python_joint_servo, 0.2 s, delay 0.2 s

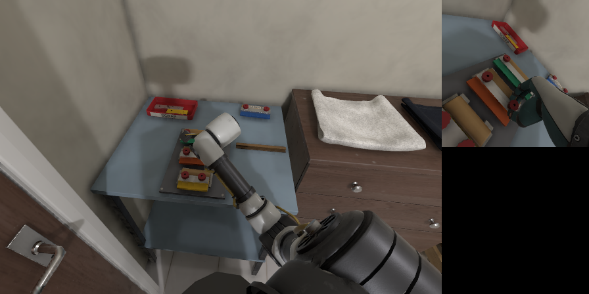R joints 13 20 112 2 -91 32, 477 -364 58, 0 1 -100, 87 -48 0, 17, tips 15 30 124, 23 62 125, 5 63 124, -10 43 56, -22 41 51. Torso joints 358. Base. Head -39 44. Camera 69 -56 611, 53 -45 -72, -63 -77 2
arm.servo_j([0.231, 0.355, 1.949, 0.042, -1.580, 0.553])
arm.gripper.move(0.017)
arm.move_thumb(0.015, 0.030, 0.124)
arm.move_index(0.023, 0.062, 0.125)
arm.move_middle(0.005, 0.063, 0.124)
arm.move_ring(-0.010, 0.043, 0.056)
arm.move_little(-0.022, 0.041, 0.051)
torso.move(0.358)
base.move(0.000, 0.000, 0.000)
head.move(-0.688, 0.771)

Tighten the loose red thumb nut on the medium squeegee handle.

arm.servo_j([0.432, 0.095, 1.647, -0.563, -1.837, 1.123])
arm.gripper.move(0.003)
arm.move_thumb(0.017, 0.048, 0.119)
arm.move_index(0.022, 0.051, 0.122)
arm.move_middle(0.005, 0.054, 0.121)
arm.move_little(-0.021, 0.041, 0.051)
base.move(0.000, 0.000, 0.001)
head.move(-0.686, 0.772)
